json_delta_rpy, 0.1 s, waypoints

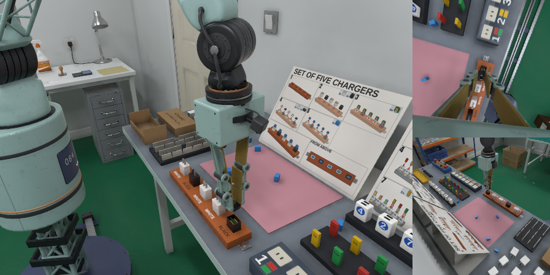R 644 -349 103, 2 0 -100, -84 -54 -1, 22. Base. Camera 573 -895 536, 3 89 -45, 100 -6 -5

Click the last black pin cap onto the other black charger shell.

{"arm": {"position": {"x": -0.2, "y": -8.7, "z": -20.9}, "rotation": {"roll": 0.2, "pitch": 0.7, "yaw": -6.7}, "grip": 0.00}, "base": {"forward": 0.2, "left": -0.1, "turn_left": 0.0}}
